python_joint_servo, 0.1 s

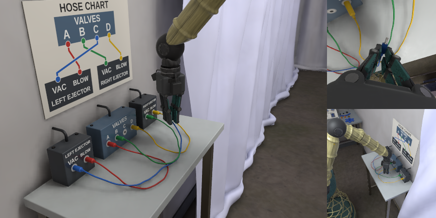R joints 156 0 -4 115 2 -41 36, 658 -254 997, 0 0 -100, -66 -75 0, 12. Torso joints 556. Camera 305 540 1384, 40 -83 -38, -91 -42 -2
arm.servo_j([2.724, 0.002, -0.067, 2.002, 0.041, -0.721, 0.623])
arm.gripper.move(0.012)
torso.move(0.556)

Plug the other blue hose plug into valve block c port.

arm.servo_j([2.695, 0.016, -0.015, 1.973, -0.003, -0.714, 0.541])
arm.gripper.move(0.000)
